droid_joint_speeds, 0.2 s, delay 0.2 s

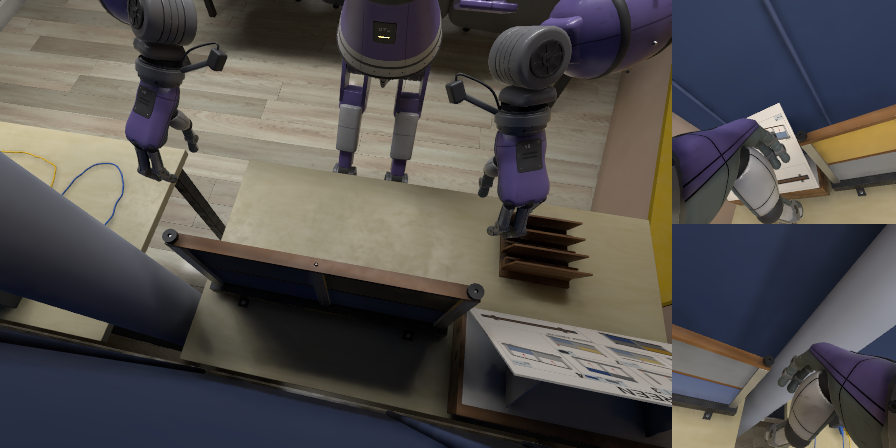R joints 148 67 -118 119 70 -76 72, 494 -293 1127, 1 -1 -100, 94 -33 1, 50, tips 15 14 124, 24 79 125, 6 79 125, -10 40 66. L joints 148 55 -118 120 72 -78 86, 496 227 1126, 0 0 -100, -93 -36 0, 50, tips 15 -14 124, 24 -79 125, 6 -79 125, -10 -40 66. Torso joints 471. Base. Camera 799 63 1657, -40 -12 -91, -20 98 -4

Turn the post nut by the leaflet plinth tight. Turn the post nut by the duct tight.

[0.01, 0.03, 0.01, 0.05, -0.01, -0.02, -0.03, 0.48, 0.000, 0.000, 0.000, 0.000, 0.000, 0.000, 0.000, 0.000, 0.000, 0.000, 0.000, 0.000, 0.02, 0.04, 0.01, 0.04, 0.01, -0.02, -0.02, 0.48, 0.000, 0.000, 0.000, 0.000, 0.000, 0.000, 0.000, 0.000, 0.000, 0.000, 0.000, 0.000, 0.000, 0.000, 0.000, 0.00]
